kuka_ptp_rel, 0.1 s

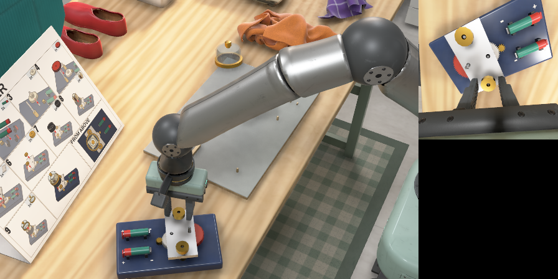R joints -45 42 -16 90 14 51 97, 518 320 71, 0 0 -100, 96 29 0, 34. Torso joints 515. Base. Camera 121 909 1027, 33 -60 -73, -87 -49 0

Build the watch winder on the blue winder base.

PTP_REL {A1 2.00, A2 -0.28, A3 2.94, A4 0.06, A5 -2.53, A6 -0.34, A7 -10.41}
